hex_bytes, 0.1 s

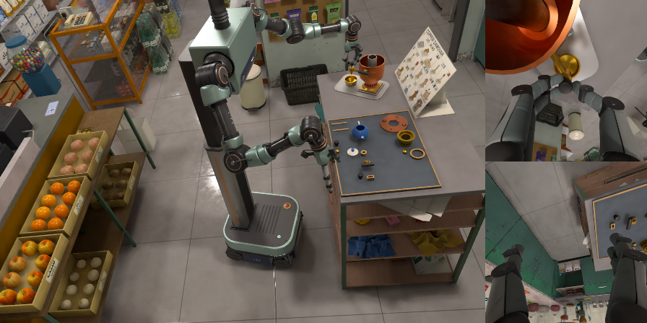R 131 1126 984, 28 96 -8, 29 0 96, 126, tips 0 -75 146, 12 74 147, -12 74 147. L 379 1257 1901, -1 100 3, -92 1 -38, 12, tips 0 16 145, 12 -13 147, -12 -14 147. Base. Camera 2268, -14 70 70, 98 19 0

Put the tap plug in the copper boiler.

80080080080080080000080080080080080080080080080080380681B800800800FFF800800800800800800800800800800800800
